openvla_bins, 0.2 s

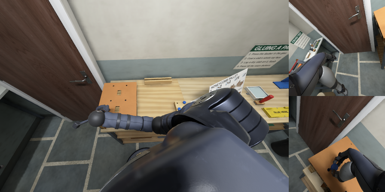R -267 137 648, 0 56 83, -39 -76 52, 17, tips 15 31 124, 24 63 125, 6 62 125, -11 43 56, -22 42 51. L -534 320 347, 0 57 82, 61 65 -45, 96, tips 15 12 123, 21 -106 124, 4 -106 125, -13 -107 122, -28 -104 102. Base. Head -38 55. Camera 767, 0 -57 -82

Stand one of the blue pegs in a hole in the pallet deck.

128 128 128 128 128 128 4 127 128 128 128 128 128 128 128 128 128 128 128 128 128 128 128 128 128 128 128 128 255 128 128 128 128 128 128 128 128 128 128 128 128 128 128 128 128 128 128 128 128
